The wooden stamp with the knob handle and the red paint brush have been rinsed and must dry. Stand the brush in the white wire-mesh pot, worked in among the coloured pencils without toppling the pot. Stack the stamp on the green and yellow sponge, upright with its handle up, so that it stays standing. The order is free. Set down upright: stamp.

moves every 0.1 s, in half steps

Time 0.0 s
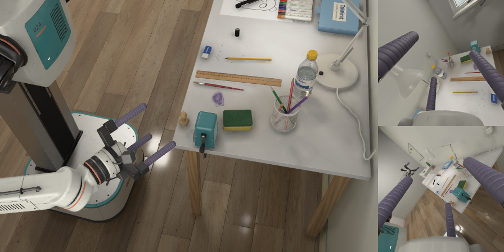C555 R469712391573507568568493427116e324718354 L521700552519507402408537485116e416708645

R498498500 L498498500
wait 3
Re504508501
hold
Re502506500
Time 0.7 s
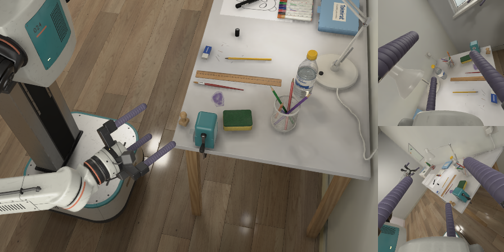C555 R469712391573507568568493427116e324719354 L521700552519507402408537485116e416708645

hold
Re502510500
hold
Re502512500
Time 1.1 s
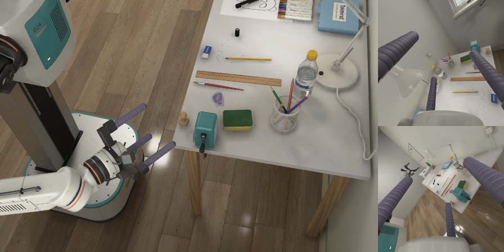C555 R469712391573507568568493427116e325722354 L521700552519507402408537485116e416708645

hold
Re504514501
R499500506498500500460
R502504514496500499460e506502499
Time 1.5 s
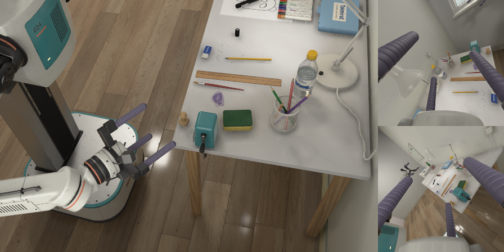C555 R469712392573507568568493427116e325725354 L521700552519507402408537485116e416708645

R510510530492502501460e506488497
R520516549488504500460e515452492
R522520559484504500460e516416488
R523522557484504500460e519394494
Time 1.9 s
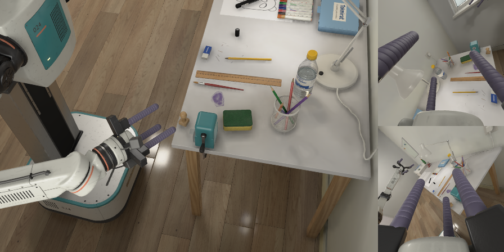C555 R473716401574513565567486427056e328715353 L521700552519507402408537485116e416708645

R523522555484504502468e531392498
R523520555484504502500e536400503
R527528570482504502500e555398509
R534532579478506501500e571402515
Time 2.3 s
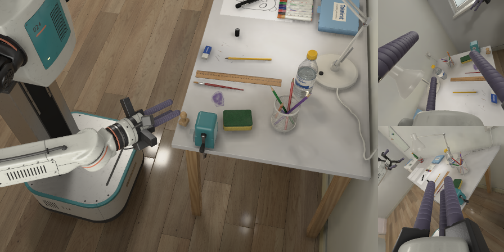C555 R480722415576523561565478427024e337692353 L521700552519507402408537485116e416708645

R537534586476506501500e582416519
R539536590476504501500
R537538590473504503500
R533538587473506503500
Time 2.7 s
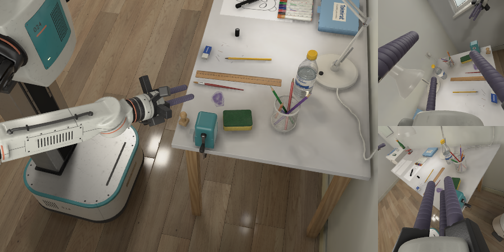C555 R489731434577535553563465431024e356676358 L521700552519507402408537485116e416708645

R533538587472506500500
R531542589472504500500e612456555
R529548588469504502500e615470561
R527552584467506504500e616476572
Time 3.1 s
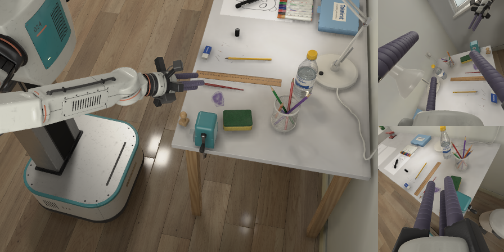C555 R495740452578546543562453437024e381665371 L521700552519507402408537485116e416708645

R526556582467506504500e615486580
R522560581465504504500e612498587
R516562579465504505500e607508593
R512566576463506505500e604520596
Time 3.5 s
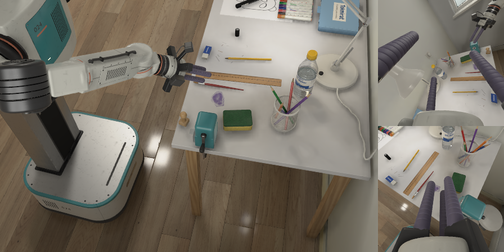C555 R502755472577559524562439451024e405664389 L521700552519507402408537485116e416708645

R509570572463506505500e600536600
R505574569463504507500e591548603
R503574569461504507500e585560606
R501574567461504507500e575568609
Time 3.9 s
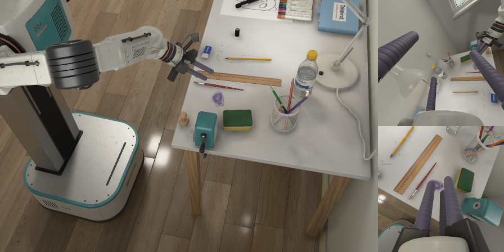C555 R504772489574567502565430469024e425674412 L521700552519507402408537485116e416708645

R500566559467504508500e556556610
R502552549473504507500e537536606
R500534534479502503500e524530580
R497520522488502500500e514526544
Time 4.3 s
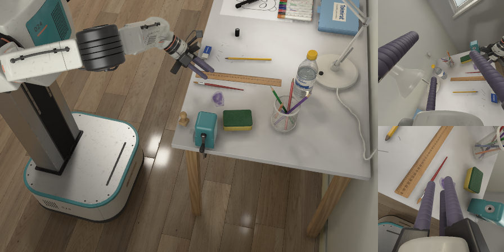C555 R504785500570570485568428483024e434683433 L521700553519507402408537485116e416708645

R499508508
R500502500500500500500
R498498498
hold
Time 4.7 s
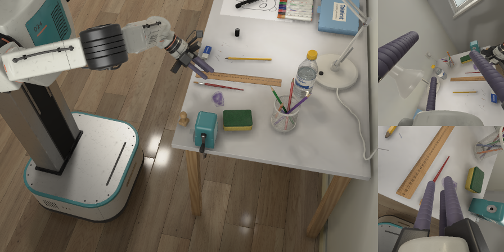C555 R504786501570570483568428484024e435684436 L521700552518507402408537485116e416708645

hold
hold
hold
R499496496
hold
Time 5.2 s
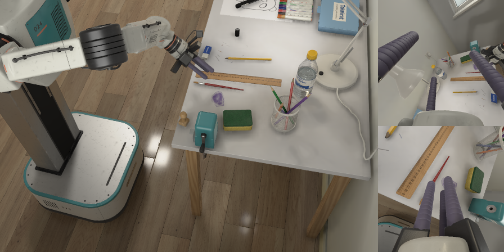C555 R505786501570570483568428483024e435684435 L521700552519507402408537485116e416708645

hold
hold
R500508498
R504520499
R510536497
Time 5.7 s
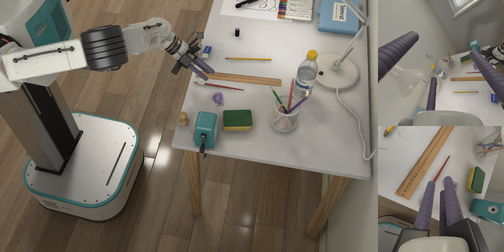C555 R505788501570570483568428483024e435686436 L521700552519507402408537485116e416708645

R515546494
R511544493
R502536498500498500500
R498526500
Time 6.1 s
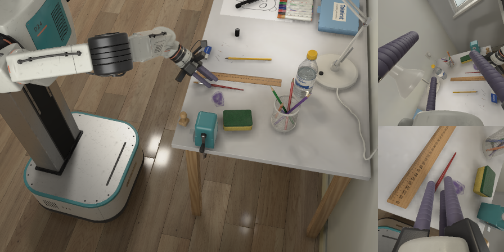C555 R508797500570570483568428484024e437693437 L521700552519507402408537485116e416708645

R498516500
R498508498
R498504498
hold
